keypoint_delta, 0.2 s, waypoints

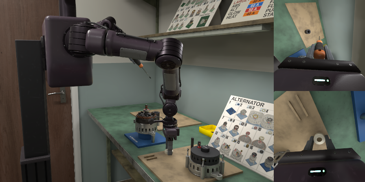R 153 469 1040, 0 100 0, -5 0 100, 39. L -3 57 1493, 59 76 26, 79 -61 -3, 31. Base. Camera 494, 0 17 99, 100 0 0

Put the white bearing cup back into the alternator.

R499482502498500539502499462 L501499500492507501505496500 B501501500
